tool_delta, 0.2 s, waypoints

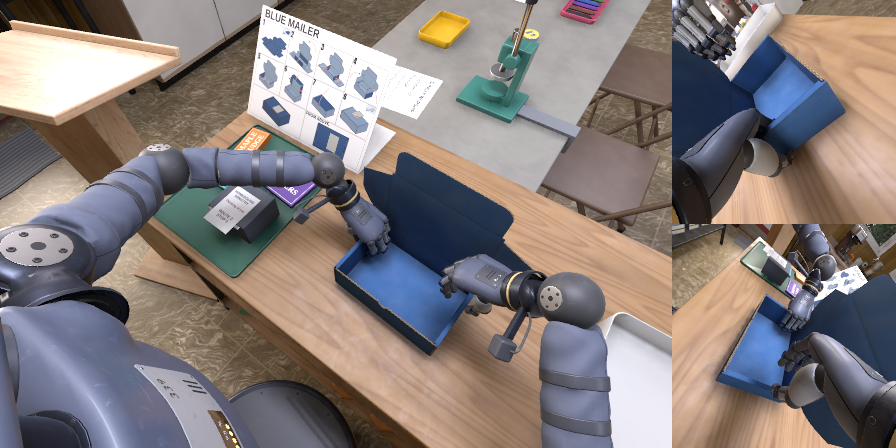R 198 659 240, 0 100 3, -66 -2 75, 29, tips 15 25 124, 21 69 125, 4 68 125, -13 69 122, -27 71 109. L 37 776 418, 7 100 6, -73 1 68, 10, tips 15 -39 123, 21 -64 125, 4 -65 125, -12 -62 121, -27 -64 109. Base. Camera 794, -4 85 53, 100 4 0

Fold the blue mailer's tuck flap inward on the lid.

R505505481498498515499t500501500i500499500m500500500r500500500l500500500 L501500506499507500499t500500501i500499500m500500500r501501500l500500500 B500500500
